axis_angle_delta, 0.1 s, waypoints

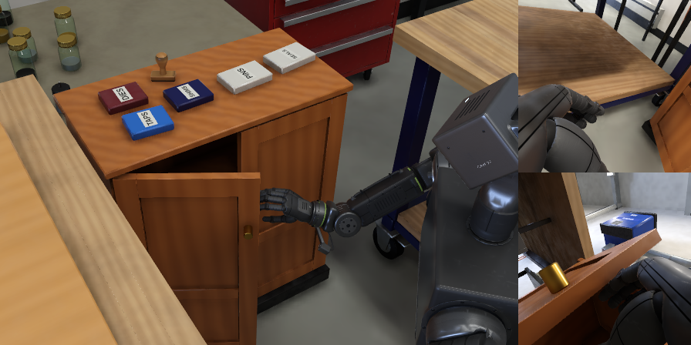R 465 -312 608, 94 3 -35, 32 31 89, 48, tips 12 8 104, 17 69 105, 3 70 105, -10 70 103, -24 72 92. L 304 45 496, 31 -73 -60, -84 -51 18, 81, tips 13 10 103, 18 -89 104, 3 -89 105, -11 -90 102, -24 -88 86. Camera 254 710 1661, 16 -73 -66, -97 -23 2

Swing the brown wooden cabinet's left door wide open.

right position: 1.9 3.9 0.6; rotation: 0.39 0.48 0.79 8.3; gripper: 4.9; thumb: 0.0 -0.1 0.0; index: 0.0 0.0 0.0; middle: 0.0 0.0 0.0; ring: 0.0 0.0 0.0; little: 0.0 -0.1 0.0
left position: 0.0 0.1 0.0; rotation: -0.97 -0.19 -0.16 0.1
